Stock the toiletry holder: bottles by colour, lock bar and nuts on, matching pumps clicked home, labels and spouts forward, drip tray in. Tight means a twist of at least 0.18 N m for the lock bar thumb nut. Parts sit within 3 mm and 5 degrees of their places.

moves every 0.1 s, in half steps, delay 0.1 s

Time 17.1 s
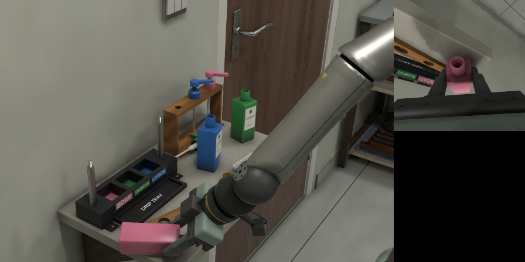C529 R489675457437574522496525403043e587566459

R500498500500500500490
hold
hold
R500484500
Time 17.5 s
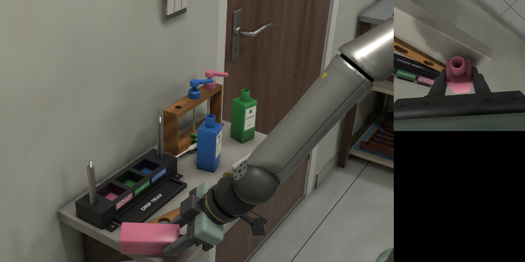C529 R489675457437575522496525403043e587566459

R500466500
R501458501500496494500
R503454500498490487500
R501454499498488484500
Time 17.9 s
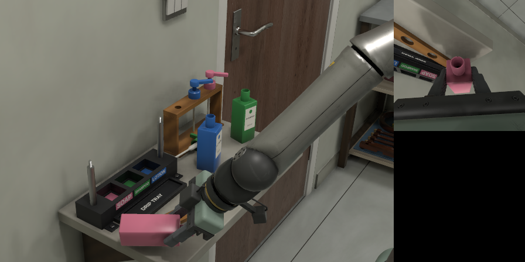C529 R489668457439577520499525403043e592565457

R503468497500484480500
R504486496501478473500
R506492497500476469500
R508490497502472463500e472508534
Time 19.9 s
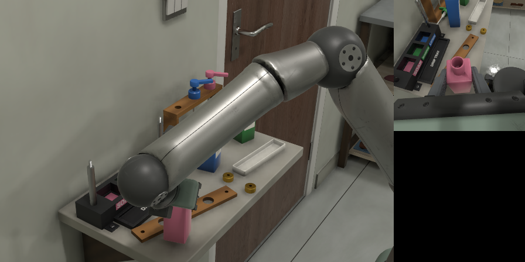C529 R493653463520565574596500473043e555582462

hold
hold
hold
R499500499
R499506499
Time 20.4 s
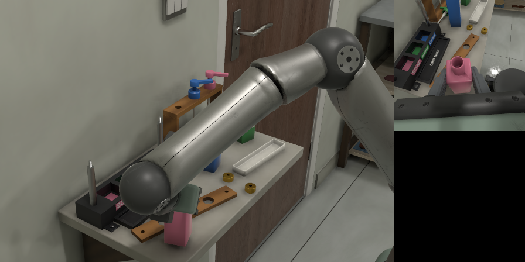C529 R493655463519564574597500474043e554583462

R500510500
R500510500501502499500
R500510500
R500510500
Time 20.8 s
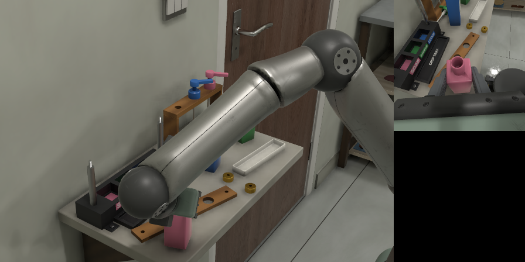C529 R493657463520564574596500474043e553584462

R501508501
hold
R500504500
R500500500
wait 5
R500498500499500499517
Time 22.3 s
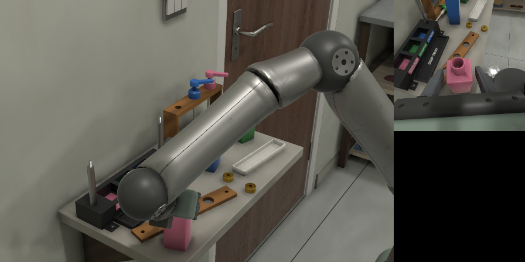C529 R493658463521564574596499473060e553584462

hold
R497488489
R493476476499500501500
R491466463494502503500
R493460462484504504497
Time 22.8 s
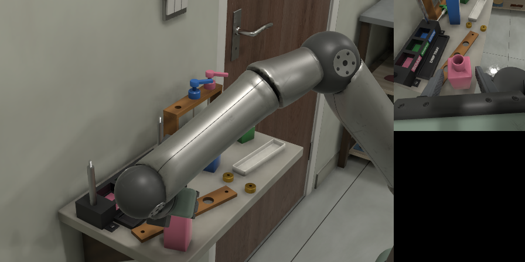C529 R492654460521565573596500473060e553584461

R498464476469508509500
R504472496458512515500
R506478508454514516500
R507480510452514517496
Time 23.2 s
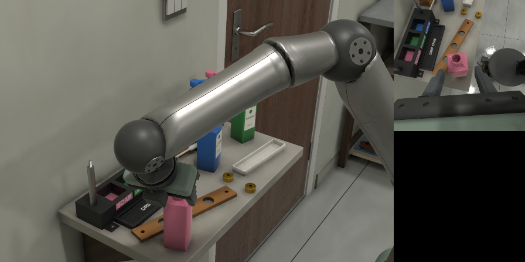C529 R492647456519582553594500467057e559580463

R507482510451514519500
R507482510452514520500
R506484511454514522500
R504486513452514523500
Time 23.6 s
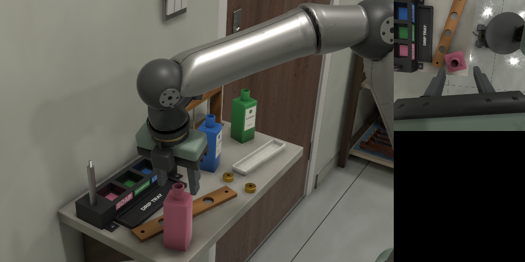C529 R494643458509598519590500457053e573573470

R506490514452514523500
R507492515454514525497
R506496517455514526500
R504500518456514527500e554486499
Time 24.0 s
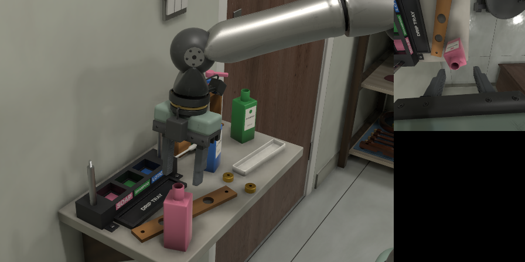C529 R495641461490598484585500447050e588568472

R506502520459514527500e547490498
R506502520464512526500e537492494
R502500516472510520500
R500500511480508514500
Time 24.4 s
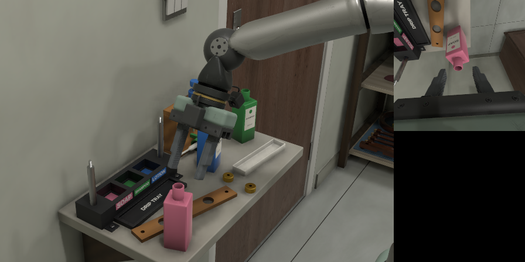C529 R496642466469586459579500439050e598565471

R501500504
R500500500497500503500
hold
hold
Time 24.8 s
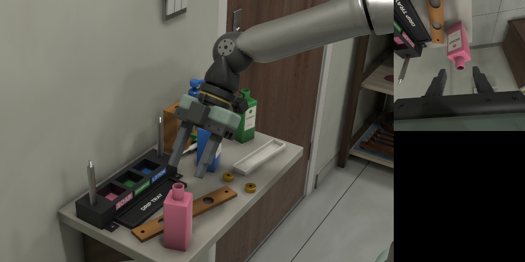C529 R496642467463581454578500437050e600565471

R497510494
R493522487
R488530480
R483534478
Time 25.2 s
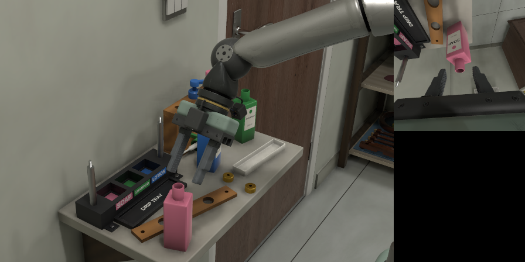C529 R495644465463581454578500437050e599565472

R484532482
R490522487500500500465
R497510494
R500502500
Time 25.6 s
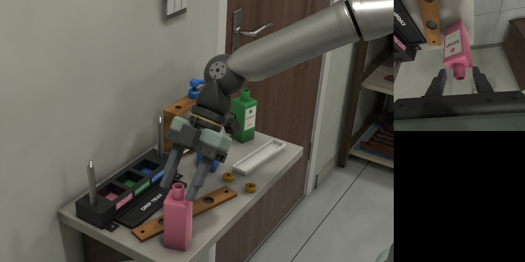C529 R492650461464581454578500438035e596567477

hold
hold
R500498500500500500493
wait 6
R500482500
R497466503500504500500
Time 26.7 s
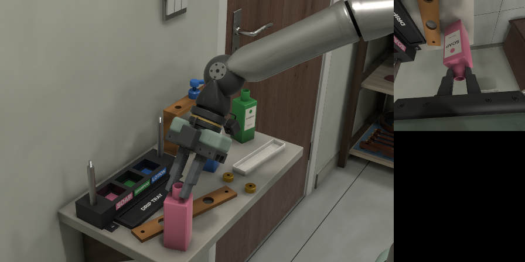C529 R492650461464581454578500438021e596567477

R487458510500518500500
R475460517500534500500
R464468526500552500500
R454480533500564500500
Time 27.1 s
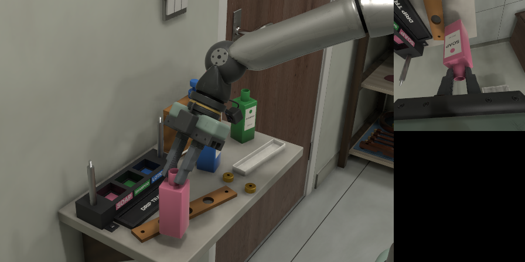C529 R489642463458581459569500428021e598565471

R452486537500566500500
R452486537500566500500
R455486537501566501500
R457490536501566501500
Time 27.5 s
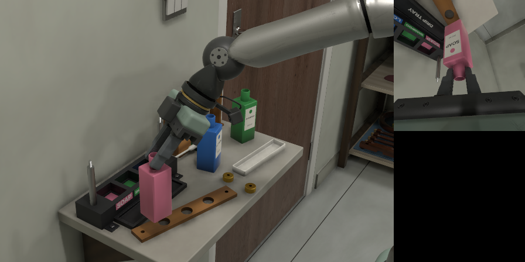C529 R479639471444581484526499404021e597565466

R458492537500566500500
R458492537500564500500
R459492539500566500500
R461494537500568500500
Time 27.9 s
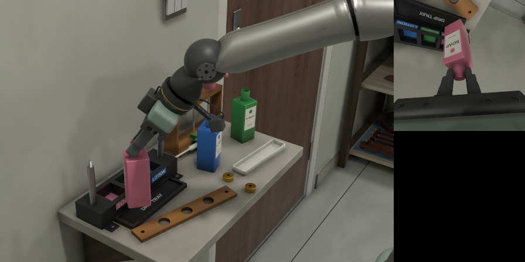C529 R470637480443581513477500403021e590566466

R461494537501568501500
R462492539501568501500
R466496534500562500500
R472502529500552500500
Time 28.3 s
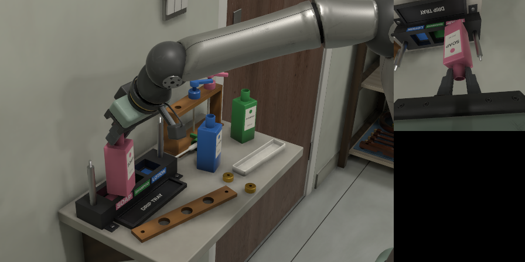C529 R462635488457581539433500426021e576571466

R482510519501534501500
R493516507501516501500
R499512501500506500500
R500504500
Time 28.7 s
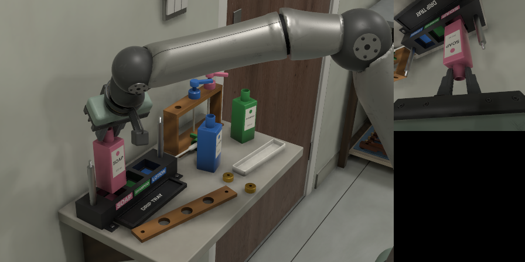C529 R457637492469581550415500447021e565576465

hold
hold
hold
R500504500
R500508500500498500500
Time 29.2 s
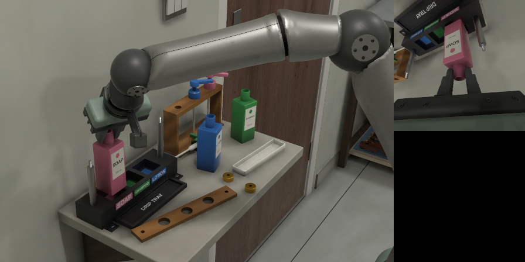C529 R457638492470581550415500448021e564576465

R500510500
R500510500
R499510499
R500510500
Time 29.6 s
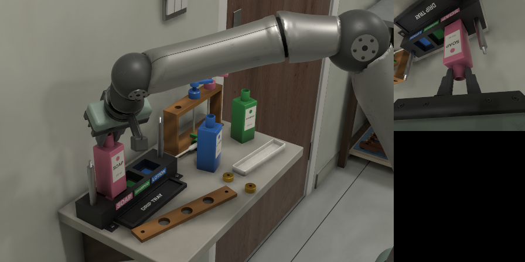C529 R457640492469581550415500447021e564576465

R500510500
R500510500
R501510499
R501510499
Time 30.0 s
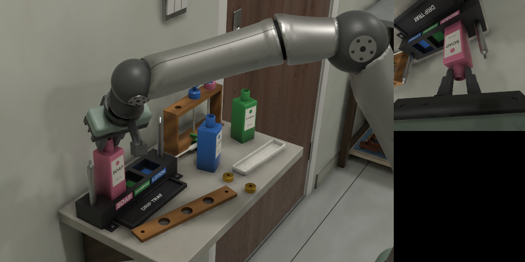C529 R457643492469581550415500447021e564577465

R500510500
R500510500
R500510500
R501506499
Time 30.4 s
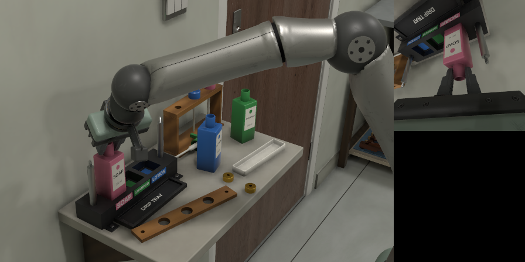C529 R457645492469581550415500447021e563577465

hold
R500502500500500500500
hold
R500502500500500500521
hold
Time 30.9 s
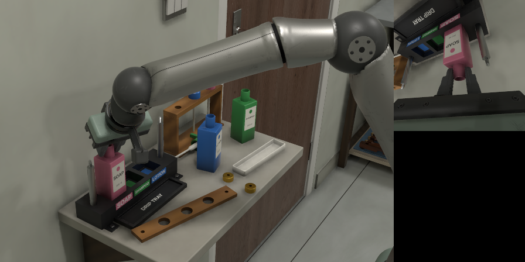C529 R457646492469581550415500447021e563577465

R499500499
hold
R500498500
hold
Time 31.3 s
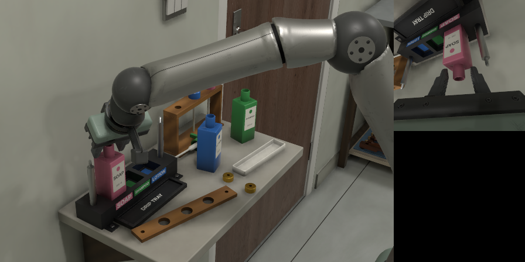C529 R457646492469581550415500447042e563577465

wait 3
R506486491
R511474486
R521468490
R533474504500498500500
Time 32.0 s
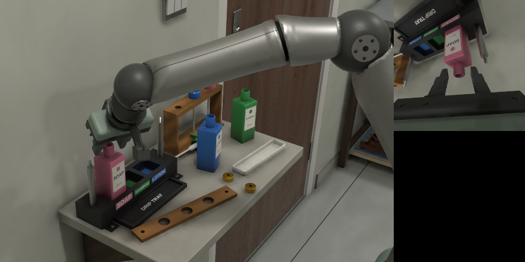C529 R458643490469581550415500447042e565576464

R548482528500496500500
R561492552500496500500
R570500566500496500500
R571502570500496500503
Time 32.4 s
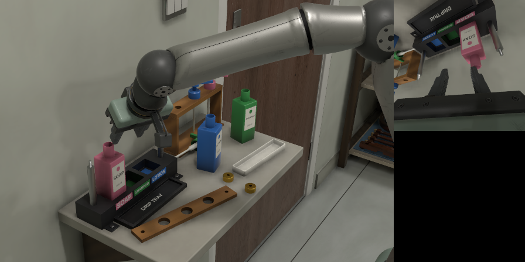C529 R468639496468581549416500445042e575571464

R571502570500496500500
R571502570500496500500
R574502570500496500500
R574504570499496499500
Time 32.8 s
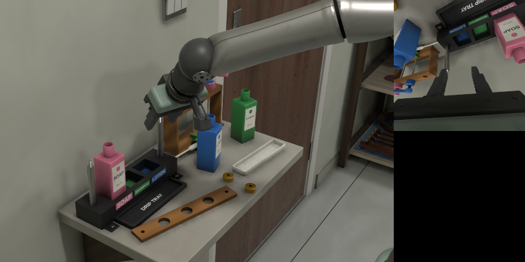C529 R482640509466581548418499443045e589566464

R571502570499496499500
R571502570500496500503
R571502570500496500500
R571502570501496499500
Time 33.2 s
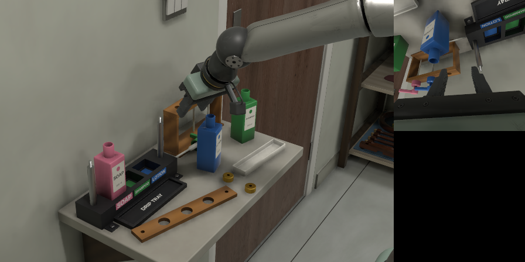C529 R498640525464581547420499440045e599564462

R573504571501496499500
R573502569500496500500
R573502569500496500500
R571502570500496500500
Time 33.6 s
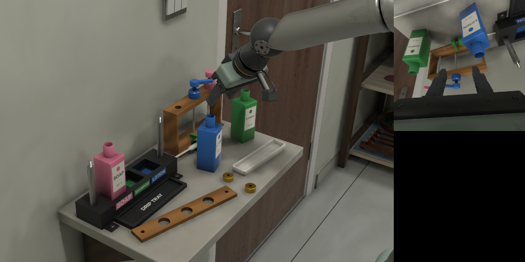C529 R515641540463581546422500438048e604563461

R569504567500496500500
R561504560501496499500
R544502543501496499500
R529500528
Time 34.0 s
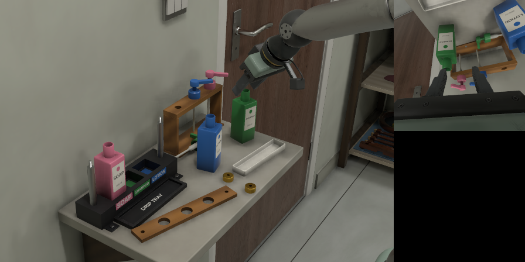C529 R532641556461581545424500435048e606563463

R514500514
hold
hold
hold
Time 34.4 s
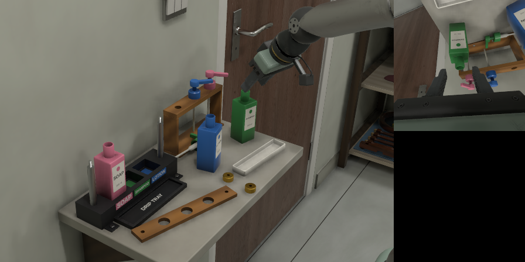C529 R536642560461581544425500434048e606563464

hold
hold
R500502500
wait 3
R496510504
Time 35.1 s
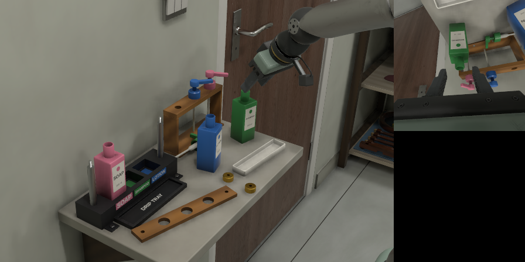C529 R535642560461581544425500434048e606563464

R490520510
R485532516
R482536519
R483530517
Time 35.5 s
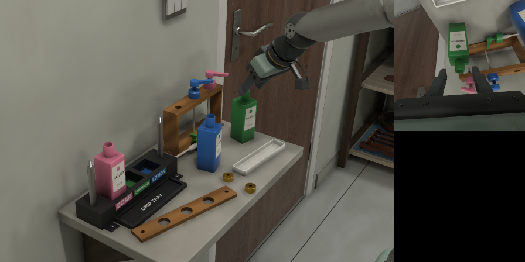C529 R534645561461581544425500434048e604564467

R489520511500498500467
R496510504
hold
hold
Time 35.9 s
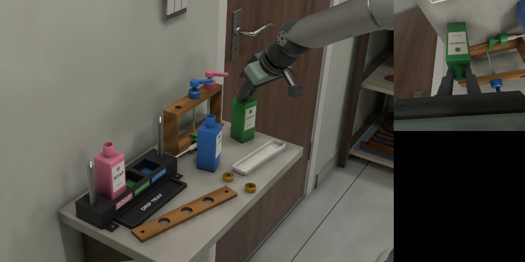C529 R531651565461581544425500434021e601565471

R500484500
R499464496500500500493
R493442482
R484430465500498500500
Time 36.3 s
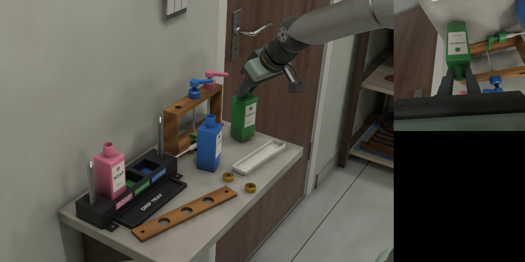C529 R531647564461581544425500434022e601564470

R475424448500494500500
R471426438501494501500
R468426432501494501500
R470426431500492500500
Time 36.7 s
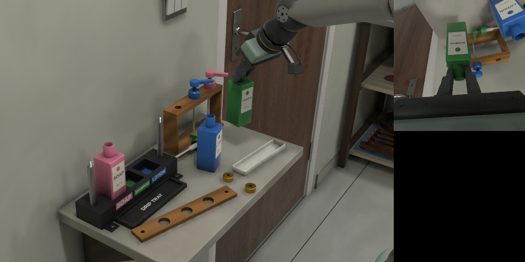C529 R526632554459581543427500431022e607563461

R468426432500492500500
R468426432500494500500
R465428430500494500500
R461436431500492500500
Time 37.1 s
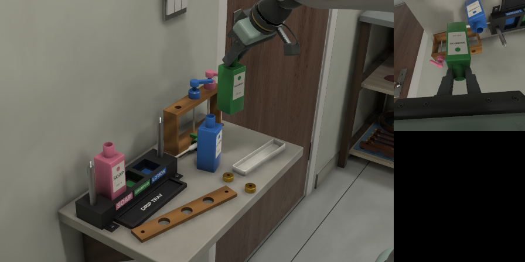C529 R519615539458581541431500428022e611562455

R448456433499492501500
R434482436499492501500
R424512443501490501500
R422536451501492501500
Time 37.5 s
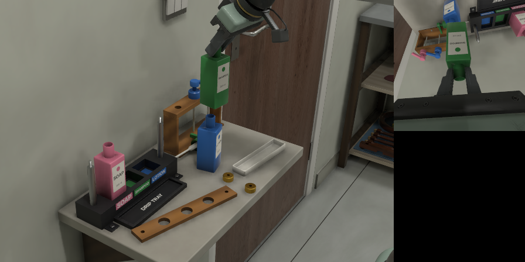C529 R508606524455581538435500424022e611563454

R420552458500492500500
R419558463500492500500
R422558465500494500500
R422558465500494500500
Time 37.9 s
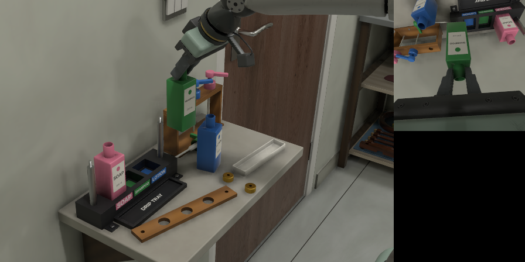C529 R492614515453581536439500421022e602563460

R420558464499492501500
R423558464499492501500e440520536
R435554470500494500500
R446546478500496500500
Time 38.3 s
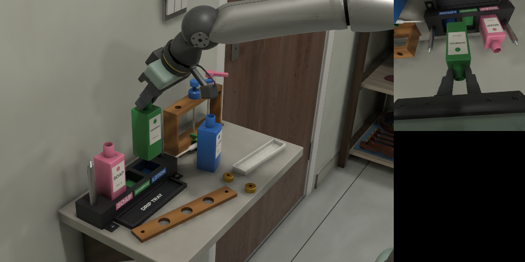C529 R473629507451581533444500417022e588567467

R467536482
R487528493
R500514500
hold
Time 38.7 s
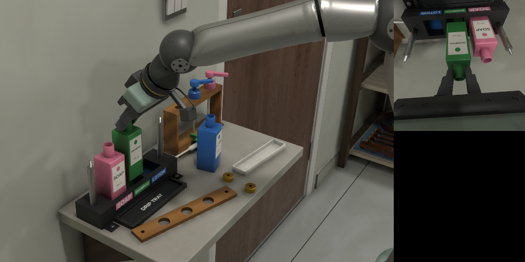C529 R465638503451581532445500416022e581570470

hold
R500498500
hold
R500502500500498500500
R503508500
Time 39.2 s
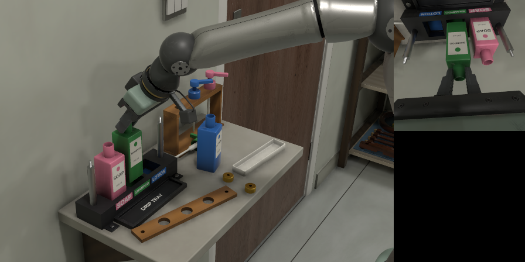C529 R465639503451581532445500416022e580570470

R503510500501498501500
R500510500
R500510500
R500510500
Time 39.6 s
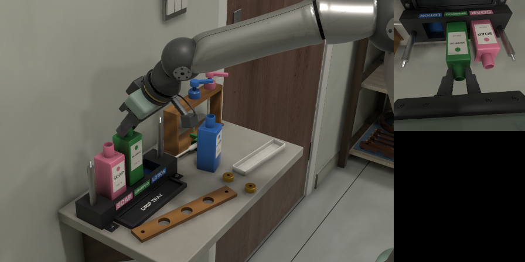C529 R465641503450581532447500415022e581570470

R500510500
R500510500
R500510500
R501510499
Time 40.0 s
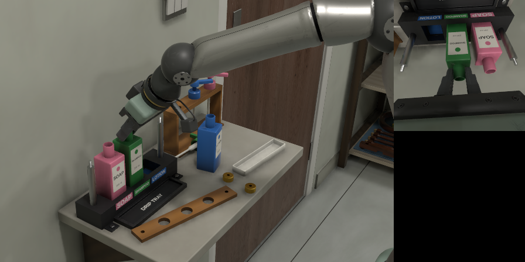C529 R465643503450581532447500415022e580570470

R501512499
R500510500
R500508500
hold
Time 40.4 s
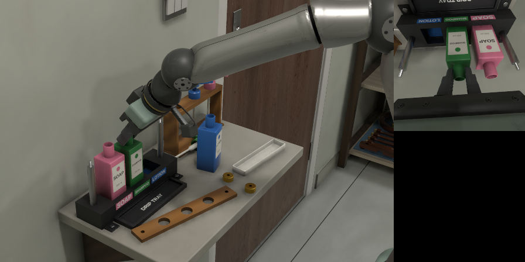C529 R465646503450581532447500415022e579570470

hold
hold
R500502500499500499521
R500500500
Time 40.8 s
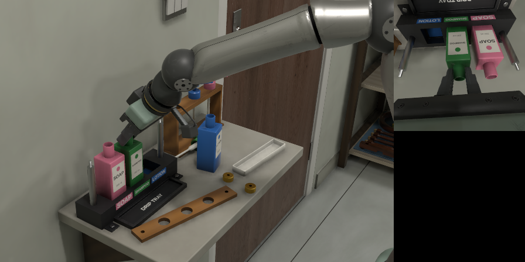C529 R465646503450580532447500415022e579570470

hold
hold
hold
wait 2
R508486494
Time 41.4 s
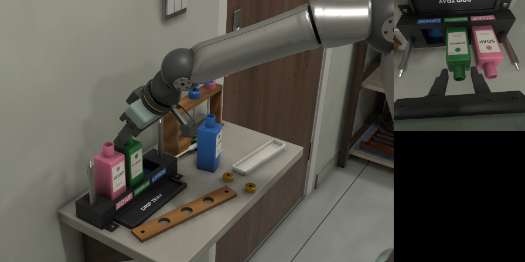C529 R465646503450581531447500415043e579570471

R520472491
R534468497
R550474509500498500503
R570486529
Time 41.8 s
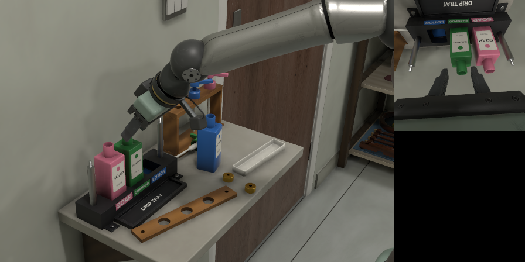C529 R470641502450581531447500415043e584568468

R580496544500498500500
R585504553499496499500
R590504554
R590504554501498499500
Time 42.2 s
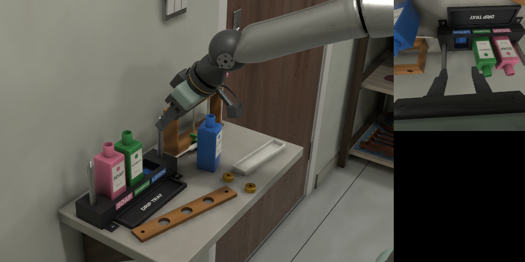C529 R486640511449581530449500414046e597565464

R588506553501496499504
R583506553499496499500
R574504547499496499500
R556504535
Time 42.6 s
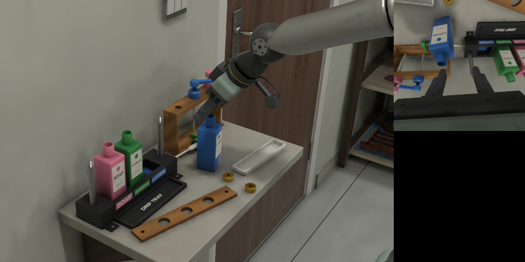C529 R507641524449581528451499413050e606563458

R537502522
R517502511
hold
R500500500
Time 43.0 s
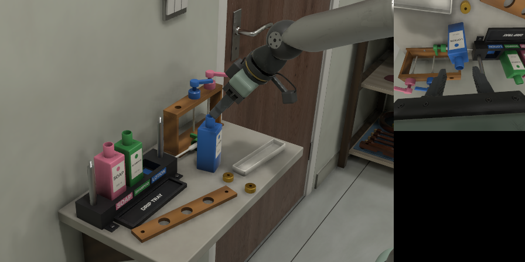C529 R514642528449581528452500412050e609563456

hold
R499502499
R494510503
R487520507
R480530512
